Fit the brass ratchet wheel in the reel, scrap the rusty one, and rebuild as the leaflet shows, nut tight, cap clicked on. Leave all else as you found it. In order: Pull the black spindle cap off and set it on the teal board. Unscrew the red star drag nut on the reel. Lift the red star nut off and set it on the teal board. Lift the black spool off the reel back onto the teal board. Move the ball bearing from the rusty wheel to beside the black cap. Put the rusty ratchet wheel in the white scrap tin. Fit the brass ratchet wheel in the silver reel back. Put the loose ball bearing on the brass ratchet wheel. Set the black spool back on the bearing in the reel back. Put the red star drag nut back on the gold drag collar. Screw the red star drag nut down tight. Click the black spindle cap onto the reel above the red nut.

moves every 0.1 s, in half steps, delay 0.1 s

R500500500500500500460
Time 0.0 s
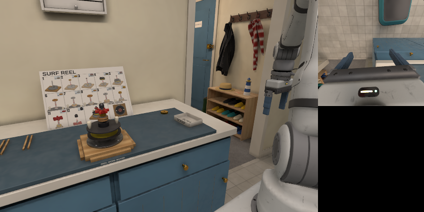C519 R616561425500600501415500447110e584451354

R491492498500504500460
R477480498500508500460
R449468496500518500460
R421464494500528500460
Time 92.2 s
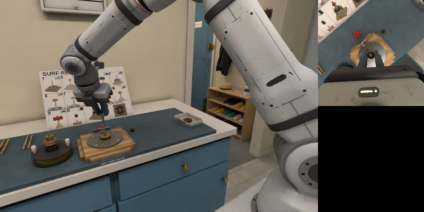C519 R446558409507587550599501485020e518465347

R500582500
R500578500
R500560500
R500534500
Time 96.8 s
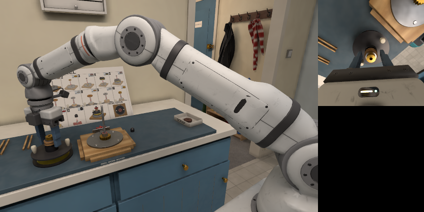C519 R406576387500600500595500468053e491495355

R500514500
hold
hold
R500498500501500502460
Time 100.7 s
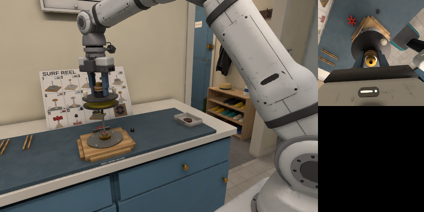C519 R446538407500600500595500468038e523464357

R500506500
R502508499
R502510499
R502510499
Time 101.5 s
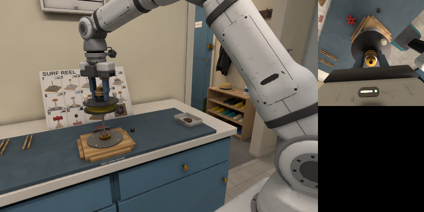C519 R446542407499600500595501468038e523464357

R502510499
R502508499501500502500
R502510499
R502510499
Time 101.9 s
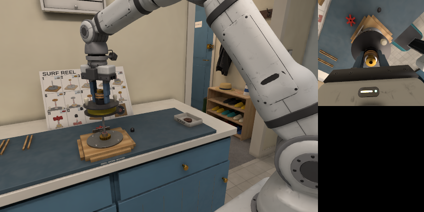C519 R446545407497600501595503468038e523464357

R502510499
R502508499
R502508499
R500508500499500496500
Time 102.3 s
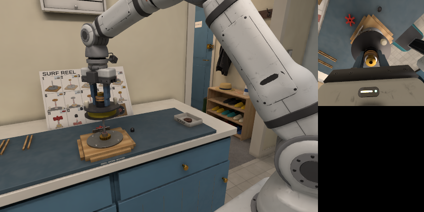C519 R446548407497600501595503468038e523465357

R500508500
hold
hold
R499496498500500500500
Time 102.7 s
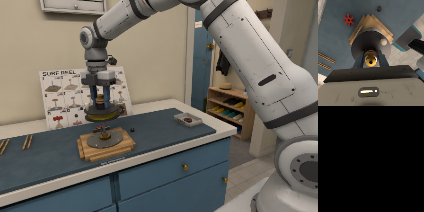C519 R446549407499600500595501468038e521466358

hold
hold
R502508499
R502522499
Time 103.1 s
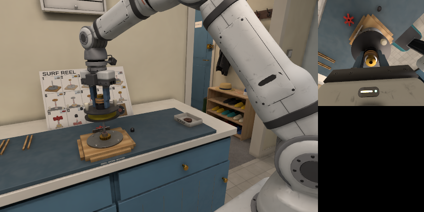C519 R446550407499600500595501468038e521466358

R502546499
R500564500
R502566499
R502552499
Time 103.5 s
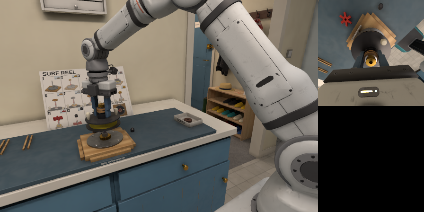C519 R446560407499600500595501468038e520468359

R502532499
R502518499
hold
hold
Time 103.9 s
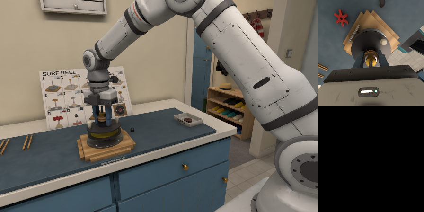C519 R446567407499600500595501468038e517470360

R502500499500500500516
hold
hold
hold
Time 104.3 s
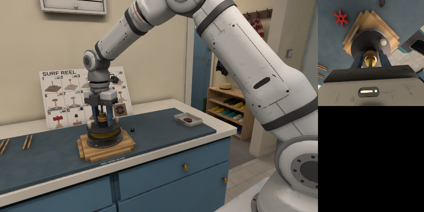C519 R446567407499600500595501468054e517470360

R500500500500500500506
R500486500
R500468500
R497442503500498500500
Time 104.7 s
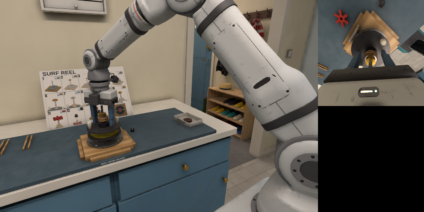C519 R446564407499600500595501468060e518469360

R496422507
R492422521500492500500
R485440535500488500500
R476478555500482500500
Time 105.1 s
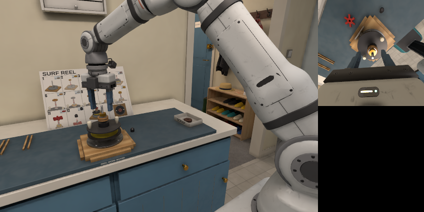C519 R445551410499600500596501472060e520467359

R468518570499476498500
R466550576499472498500
R466570576500472500500
R471580571501476502500
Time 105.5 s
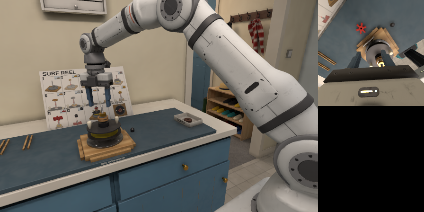C519 R439555424500600500599500488060e513477368

R473586566501478502500
R477588557500480500500
R480586545502484499500
R488572531502490501500
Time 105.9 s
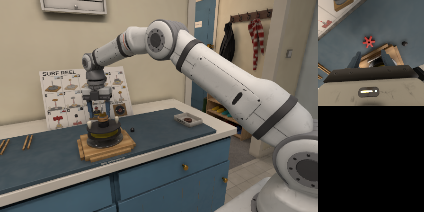C519 R433575438500600499600500505060e504497380

R494552514501494502500
R497528505
hold
hold
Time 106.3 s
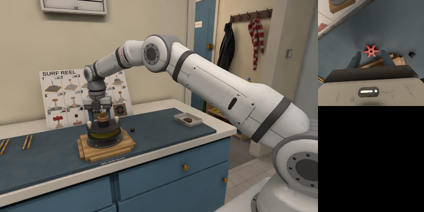C519 R432582440499600500600501507060e502502382

hold
hold
R502506499
R502512499
R502518499
